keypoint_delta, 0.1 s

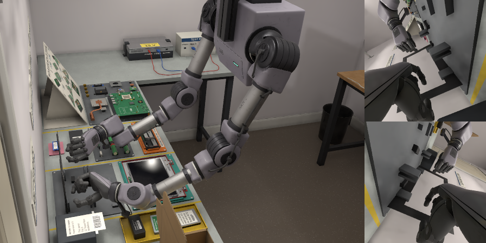R -392 887 1239, -95 19 -26, 24 -11 -96, 19, tips 15 22 109, 23 70 110, 5 43 74, -11 40 66, -27 37 59. L -314 888 1007, -92 18 -35, 38 11 -92, 19, tips 16 -23 108, 23 -70 110, 5 -43 74, -11 -40 66, -27 -38 59. Base. Camera 978, 3 51 86, 100 -5 0

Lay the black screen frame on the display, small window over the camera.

R487499495500500501500500501t500500499i500499500m500500500r500500500l500500500 L486497495499502504503503496t500499500i501500500m500500499r500501499l500499499 B500500500
